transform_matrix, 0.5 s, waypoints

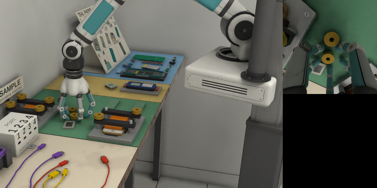R 548 299 17, 0 0 -100, -100 -4 0, 58, tips 0 -37 146, 35 -12 147, 22 30 147, -22 30 147, -35 -11 146. Base. Camera -336 1358 654, 46 -80 -37, -86 -51 3
matrix: 0.044 -0.999 0.001 0.548 -0.999 -0.044 -0.003 0.299 0.003 -0.001 -1.000 0.017; gripper: 0.058; thumb: 0.000 -0.037 0.146; index: 0.035 -0.012 0.147; middle: 0.022 0.030 0.147; ring: -0.022 0.030 0.147; little: -0.035 -0.011 0.146
base: 0.000 0.000 0.000

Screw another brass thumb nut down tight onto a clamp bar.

matrix: 0.043 -0.999 0.001 0.548 -0.999 -0.043 -0.003 0.299 0.003 -0.001 -1.000 0.018; gripper: 0.028; thumb: 0.000 -0.024 0.146; index: 0.022 -0.007 0.146; middle: 0.013 0.018 0.147; ring: -0.013 0.018 0.147; little: -0.023 -0.008 0.146
